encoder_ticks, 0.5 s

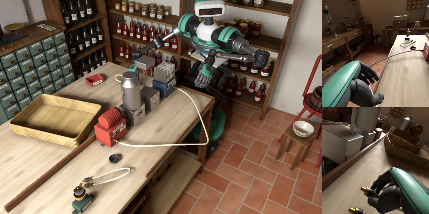R joints 50 38 -37 81 63 -53 6, 640 -182 56, 5 31 -95, 94 29 14, 14, tips 16 31 125, 21 61 127, 4 58 126, -13 56 122, -28 54 109. L joints 78 83 -67 134 39 -78 116, 508 302 219, 49 -23 -84, -60 -78 -14, 32, tips 15 -23 125, 21 -70 125, 4 -70 125, -12 -70 122, -27 -73 109. Torso joints 248. Base. Camera 1703 1241 1192, -54 -58 -61, -73 68 0
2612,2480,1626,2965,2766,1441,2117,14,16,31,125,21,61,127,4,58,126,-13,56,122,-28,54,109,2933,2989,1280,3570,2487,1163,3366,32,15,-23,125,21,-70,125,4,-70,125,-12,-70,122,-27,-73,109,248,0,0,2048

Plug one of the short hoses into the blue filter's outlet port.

2615,2480,1626,2965,2767,1438,2117,0,17,59,115,20,42,120,4,50,123,-12,52,121,-28,52,109,2933,2989,1280,3570,2487,1163,3366,32,15,-23,125,21,-70,125,4,-71,125,-12,-70,122,-27,-73,109,248,0,0,2048
